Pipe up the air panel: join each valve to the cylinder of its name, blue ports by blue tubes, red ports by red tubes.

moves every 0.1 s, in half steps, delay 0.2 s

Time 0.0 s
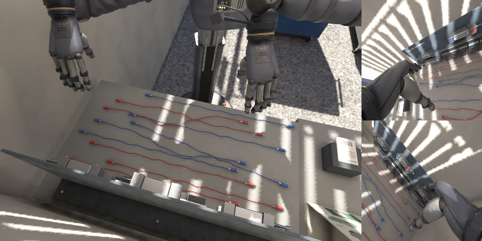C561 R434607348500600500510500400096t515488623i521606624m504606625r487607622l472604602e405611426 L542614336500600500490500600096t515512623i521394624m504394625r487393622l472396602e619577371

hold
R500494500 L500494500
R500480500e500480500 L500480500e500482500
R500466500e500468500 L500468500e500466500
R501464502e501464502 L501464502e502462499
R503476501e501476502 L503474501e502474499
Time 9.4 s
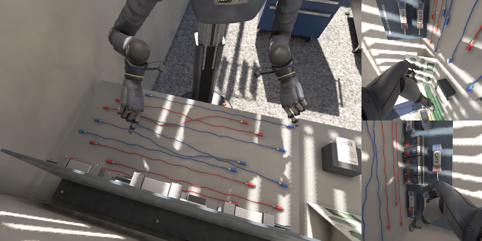C561 R452653338442577476541503409072t515488623i515605624m506544574r490540566l478539560e431647432 L608666353572564474535500594072t515512623i515395624m506456575r490460567l479461560e612665454

R548498506490488514500e540526513
R537496503490490509500e528518510
R524496503494494506500e519512507
hold
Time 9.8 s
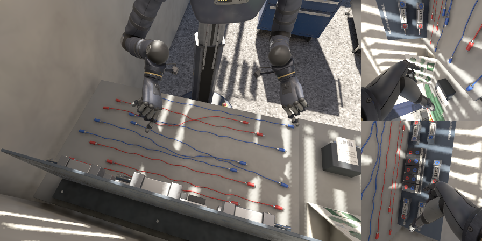C561 R465653338435566461551500414072t515488623i515605624m506544574r490540566l478539560e443656435 L608666353572564474535500594072t515512623i515395624m506456575r490460567l479461560e612665454

hold
hold
R500500500
hold
hold
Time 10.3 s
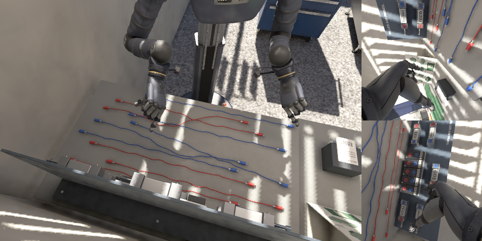C561 R466653338435565460552500415072t515488623i515605624m506544574r490540566l478539560e444656435 L608666353572564474535500594072t515512623i515395624m506456575r490460567l479461560e612665454

B501500502
B507500512
B517500529
R503502495 L503502497500498500500 B527501547
R505504490 L506506492 B533502558
R508504491501500502500 B535502559
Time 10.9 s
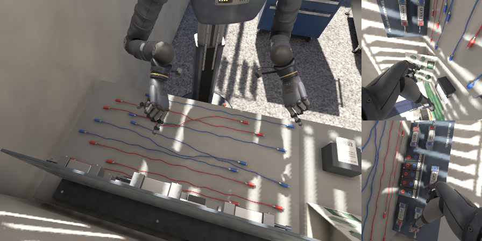C561 R473652331437565456557499418072t515488623i515605624m506544574r490540566l478539560e448656422 L614665353573564477529500596072t515512623i515395624m506456575r490460567l479461560e613665453

B531501550
R499496504 B523501537
R494496508 B511500520
B502500501
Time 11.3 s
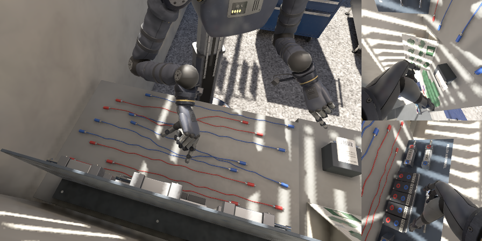C561 R497653308444564448568500427072t515488623i515605624m506544574r490540566l478539560e455656400 L633667351576564490514500599072t515512623i515395624m506456575r490460567l479461560e615665452

L493496504 B499500483
R495498504 B500500468
R497500499 L499500496500502500500 B500500455
R499502496 L500502494 B500500445
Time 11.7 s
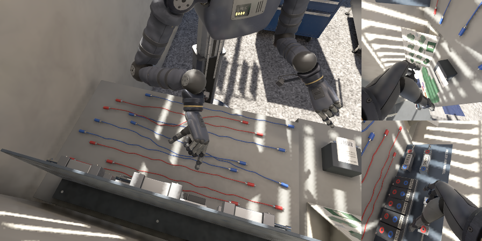C561 R500653306445564446570500428072t515488623i515605624m506544574r490540566l478539560e457656395 L635666351576564491512500599072t515512623i515395624m506456575r490460567l479461560e616665451

L499500498 B500500437
R497500503 B500500430
B499500426
R499500503 L498498501 B499500425
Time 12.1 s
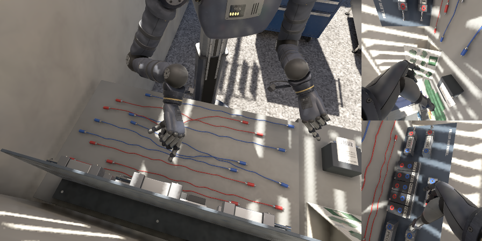C561 R479653314437564456558500418072t515488623i515605624m506544574r490540566l478539560e451656410 L620666337573564478529500596072t515512623i515395624m506456575r490460567l479461560e617665439

B500500428
R500498500 B500500433
B500500440
B500500450
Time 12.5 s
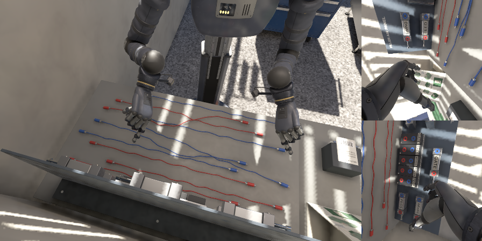C561 R449653334429564472536500407072t515488623i515605624m506544574r490540566l478539560e445656436 L591666322566564461551500586072t515512623i515395624m506456575r490460567l479461560e613665419

R502500499 B500500462
L503502501 B500500475
hold
R503498497 L504500499
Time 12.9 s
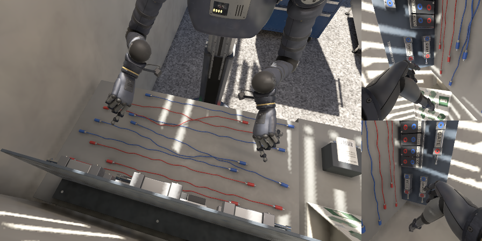C561 R435653348425564483523500403072t515488623i515605624m506544574r490540566l478539560e445656448 L574666316560564452563500578072t515512623i515395624m506456575r490460567l479461560e610665411

L504500499
R502500499
hold
hold
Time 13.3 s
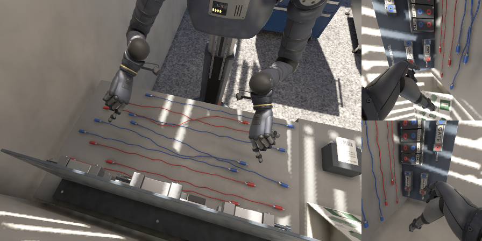C561 R435653349425564483522500402072t515488623i515605624m506544574r490540566l478539560e446656448 L574666316559564451563500577072t515512623i515395624m506456575r490460567l479461560e611665411

hold
hold
hold
hold
hold
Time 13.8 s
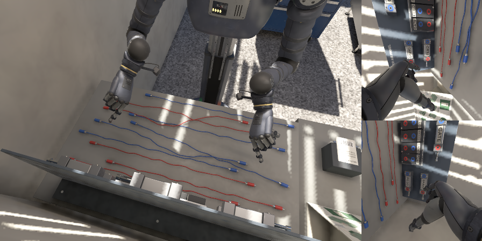C561 R435653349425564483522500402072t515488623i515605624m506544574r490540566l478539560e446656448 L574666316559564452563500577072t515512623i515395624m506456575r490460567l479461560e611665411

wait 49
R498508492500502500500t500506502i500488502 L503506491500498500500t500494502i500512502
R495518485500504500500t500512502i500483502 L507512481500496500500t500488502i500518502
R493526479500506500500t500511501i500485501 L509516474500494500500t500489501i500515501
R493528477500508500500t500511500i500489500 L510520472500494500500t500489500i500511500
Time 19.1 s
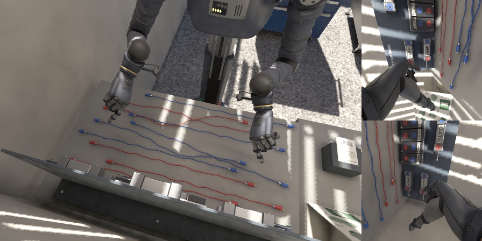C561 R434655347425564484520500402061t515494625i515594626m506544574r490540566l478539560e446657447 L575667314560564452562500578061t515507625i515406626m506456575r490460567l479461560e610665410

R492530475500508500500t500509499i500489500 L511522467500494500500t500491499i500511500
R492534473500508500500t500510500i500489500 L510522465500494500500t500490500i500511500
R490538469500510500500t500511500i500489500 L511524463500492500500t500489500i500511500
R490538468500510500500t500511500i500488500 L513526460500492500500t500489500i500512500
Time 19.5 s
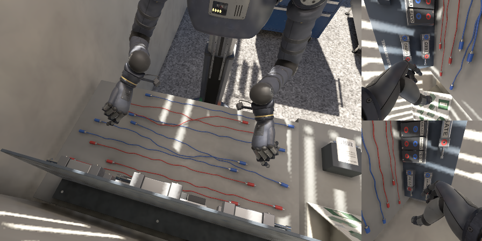C561 R432661342424564489514500401040t515507624i515579626m506544574r490540566l478539560e450659443 L577672307562564455558500581039t515493624i515421626m506456575r490460567l479461560e609665406

R490538469500508500500t500510500i500489500 L513526460500492500500t500490500i500511500
R492538469498508501500t500509500i500494500 L513526462500492500500t500490500i500506500e506496471
R491538471498510501500t500510500i500496500 L513526462498492501500t500490500i500504500e509494468
R490538469500510500500t500500499i500496499 L513526462498494501500t500500499i500503499e510492465
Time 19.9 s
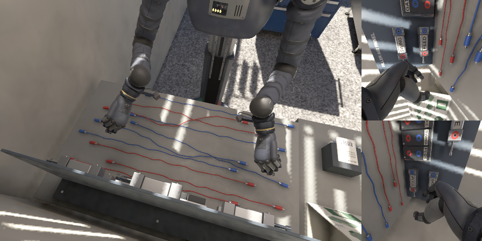C561 R430670336423564495507500400021t515520625i515567626m506544574r490540566l478539560e454661437 L580678299565564460553500585020t515480625i515434626m506456575r490460567l479461560e607665400

R490538469500510500500t500505499i501491498m500500499r500500499l501500499 L513526462500494500500t500495499i501508498m500500498r500500498l500500499e502494468
R490538469500510500500t500502500i500499500m500500501r500500501l501500500 L513526460500492500500t500498500i500501500m500500499r500500499e493496471
R490538469500508500500t500507499i500496499m500500499r500500499l500500499 L513526460500492500500t500493499i500505499
R490538469500508500500t500501501i499504501m500500501r500500501l500500501 L511524463500492500500t500488497i501509497m500500497r500500497l500500497
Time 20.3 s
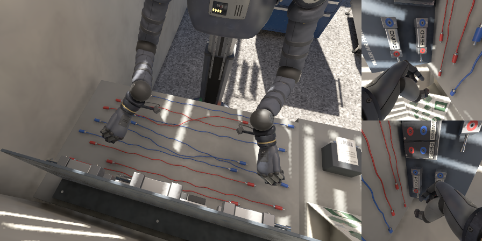C561 R428678329423564501499500400012t515525624i516561625m506544574r490540565l479539559e458662430 L583684291567564463548500588012t515474624i516439625m506456573r490460565l479461559e607663394

R490538469500510500500t500502500i500499500m500500499 L513524462500492500500t500499500i500499500m500500501r500500501l500500501
R491536471500510500500i500504501m500500501 L513524462501492502500t500502501i499493501
R491534471498508501500 L511524463501494502500i499491502m500500502r500500502l500500502
R492534473497508499500 L510524465500494500500e498490467
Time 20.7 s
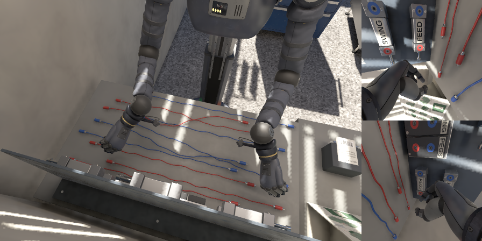C561 R426685323423564506493501400010t515528624i516562625m506544574r490540566l479539560e461662425 L585688284569564467543500590005t515468623i516442624m506456573r490460565l478461559e605663389

R491532478500508500500i499501500 L509522470498494501500e509486463
R493530479500506500500e495492472 L509522474498494501500e506488471
R497530482500504500500e483488478 L508524479500496500500
R494528489500504500500e486492483 L506524486
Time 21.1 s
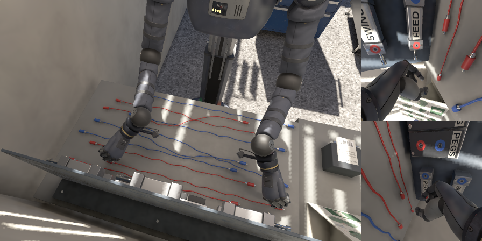C561 R424694317424564511486500401011t515529624i515564626m506544575r490540566l479539560e463661416 L588694276571564471538500592011t515471624i516435625m506456574r490460566l478461560e604660381

R496526495 L501522491500498500500
R499524496 L501522496
R501522497 L501520497
R502518499 L502518499
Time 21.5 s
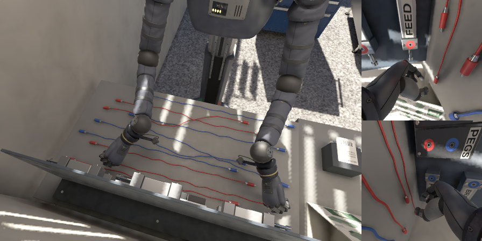C561 R423699316424564512484500401011t515529624i515564626m506544575r490540566l479539560e462660414 L588699273571564472536500593011t515471624i516435625m506456574r490460566l478461560e602659378

hold
hold
hold
hold
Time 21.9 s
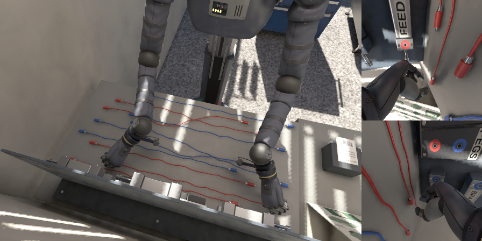C561 R423702316424564512485500401011t515529624i515564626m506544575r490540566l479539560e462660413 L589702273571564472537500593011t515471624i516435625m506456574r490460566l478461560e602659378

hold
R499520498 L499520498500498500500
R499538498 L497538499e494494489
R501538497499498498500 L497540499500498500500e502492487
R501528497e491496497 L501528497e505494488
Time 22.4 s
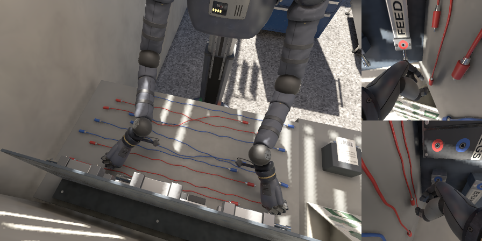C561 R423705315424564512485500401011t515529624i515564626m506544575r490540566l479539560e462660413 L588705273571564473536500593011t515471624i516435625m506456574r490460566l478461560e601659378

R500516500 L500516500
hold
R501502502500500500500 Lt500499500
Lt501494499i501506499m500500499r500499499l501500499
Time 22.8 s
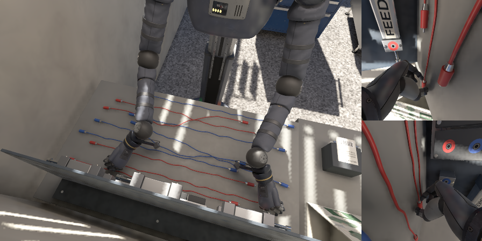C561 R423709315424565511486500401011t515529624i515565626m506544575r490540566l479539560e461659412 L588709273572564473535500594011t515471624i515435625m506456574r490460566l478461560e602658376

Rt500500501 Lt501488497i501511497m500500497r500500497l501500497
Lt502487496i502513496
Rt501500501 Lt501493498i501507498m500500497r500500497l501500497
Lt500503501i500498501m500500497r500500497l501500497
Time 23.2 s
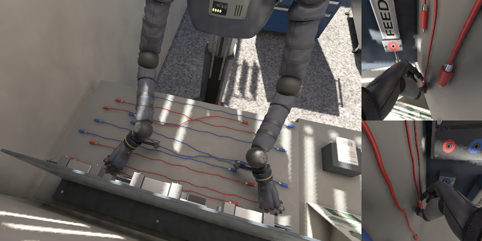C561 R423709315424564511486500401010t514529624i515565626m506544575r490540566l479539560e462659412 L588710273572564473535500594002t515465623i516440624m506456572r490460564l479461558e602658376

Rt501505500i501495500 L500502500m500500497l500500498
Rt501507500i501494500 Lt500497499i500503499r499499499l500499499
Ri501494500 Lt501490497i501509497m500500498r499499499l500499499
Rt501507499i501493499 Lt501486496i502513496m500500497r500499498l500499498
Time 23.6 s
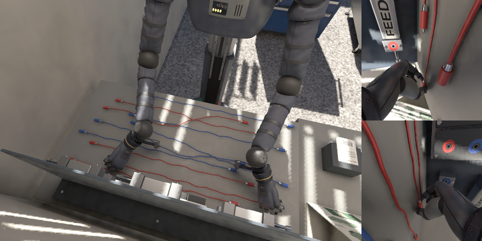C561 R424709315424564511486500401008t514531625i515563626m506544575r490540566l479539560e462659412 L588709273572564473535500594005t515467623i516439625m507456569r491460561l479461555e602658376

Rt501502499i501495499 Lt502488496m500500497r500499497
Rt501508497i502491497m500500499r500500499l500500499 Lt502488496i502513495m500500497l500499498
Rt502514495i503485495m500500497r500500497l500500497 Li503514495r500499498l500499498
Rt502519494i503481493 Lt502488496m500499498r500499498
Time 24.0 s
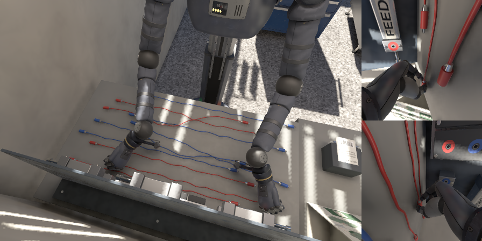C561 R424709315424564511486500401003t515535625i515561626m506544575r490540566l479539560e462659412 L588709273572564473535500594001t515464623i516441624m507456566r490459559l479459553e602658376

Rt502517494m500500497r500500497l501500497 Lt502487496i502514495
Rm500500497r500500497l501501498
Rm500500497r500500497l501501498
Rm500500497r500500497l500500498 Lr499499499
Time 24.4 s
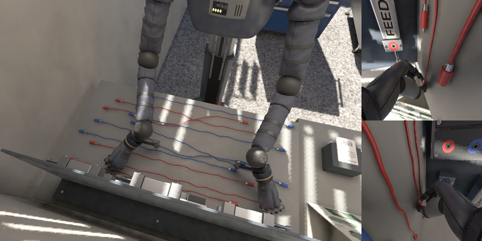C561 R424709315424564511486500401000t515537624i515560626m506544571r490540563l479539557e462659412 L588709273572564473535500594002t515464623i516441624m507455563r490458557l478458551e602658376

hold
R499500503m500500497r500500497l500500498 L500498500
R499484504503498501500 L501482504500504500500
R500464508503494501500m500500497r500501498l500501498 L501460510500510500500t502490497i502511496
R503452518505484503500t501512496i502487495m500500497l500501498 L494448521501518497500t501495498i501506498m500500499
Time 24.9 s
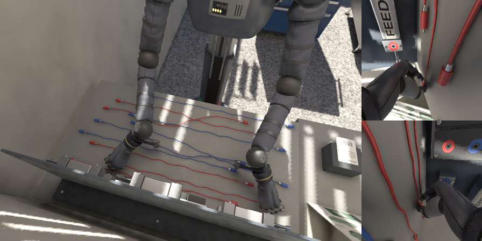C561 R423708316424564511486501401000t515537624i516560626m506544567r491540558l479540553e461660413 L588708273571564472536500593002t515464623i516441624m507455563r489457556l478458551e603658377

R504454526510476505500t501507498i502491497 L478450530501526497500t501496499i501504499
R500466521511472507500t501508498i502490497m500501498r499501499l500501499 L444468534503532497500m499500500
R493480513511470507500i502491498 L413484531503532497500m500500501
R488490508513470507500i501491497r499502499 L400492529503530497500
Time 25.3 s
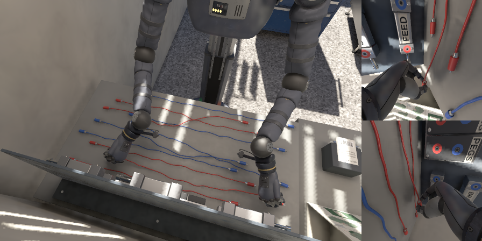C561 R424699319421561502502506400002t515535625i516559626m507545564r490541557l478541551e455660421 L582699279566564460553498585003t515466623i516441625m507455562r489457556l478458551e610659382

R485492507513470507500 L398494528501530497500
R487490506513470507500 L398494530501532497500i500505499r500500501e484502497
R490490507513470507500 L399492532502532499500e484500490
R490490507513470507500 L402492529504532499500
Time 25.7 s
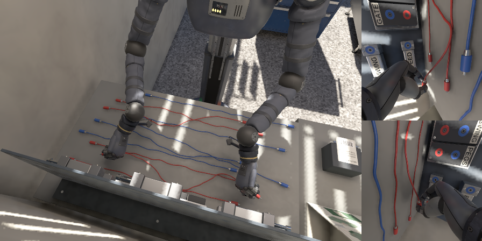C561 R421697320419557489524516404002t515535625i516559626m507545563r490542556l478542551e444656427 L560697284557563447571495570003t515465624i516440625m507455563r489457556l478458551e606660383

R487492506513470507500 L400492527503532497500
R485492505513470507500 L400492527501530497500t501493499i501507498
R485490507512468505500i501492498 L400494529502530499500t501494499i501506498
R487488506512468505500 L400492529504532499500
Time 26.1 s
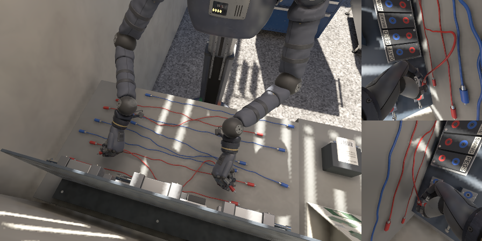C561 R419695321419554478541525412002t515535625i516559626m507545563r490542556l478542551e436651429 L540696290546563437584493554003t515466624i516441625m507455563r490457557l478458551e603660381

R487490506513470507500 L402492529503532497500t501492498i501507498
R489492506513470507500 L402492529501532497500t501493498i501506498
R487490506513470507500 L402494529502532499500
R485490507513470507500t501510497i501490497 L401494527504532499500t501493498i501507498
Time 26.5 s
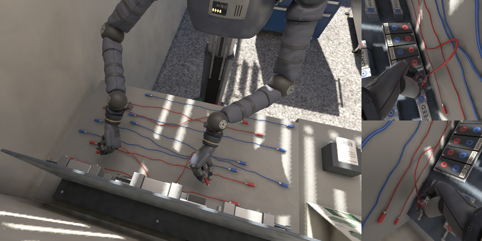C561 R416693322424553463560536429002t515536625i516560626m507545563r490542556l478542551e423639432 L515694297530563428595490530002t515465624i516441625m507455563r490457557l478458551e593659377

R485490507513470507500 L400492527503530497500t501494498i501506498r500500499
R487490506512468505500t501509497i501491497 L400490529503530497500t501492498i501508498
R487490506512468505500 L402492529504532499500t501490497i501510497r500499499
R485490507513470507500t502510497i502489497 L401492527502532499500t501488496i502511496e453464458
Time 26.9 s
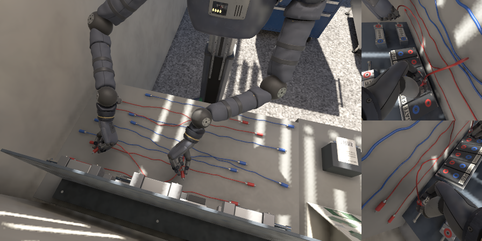C561 R414691323430553452571545446002t515536625i516560626m507545563r490542556l478542551e416631432 L496693302516564425599488511003t515465624i516441625m507455563r490458556l478458551e585657373

R485490505513470507500t501509497i501491497 L401492527502532499500t501487495i502513495m500500499e452448442
R485492500513470507500 L402494522504532499500t502485495i503514495e448434435
R486496494513472507500 L406498515504530499500i502515495e437426440
R482506476510478505500 L422510493504522499500t502485495e431426453
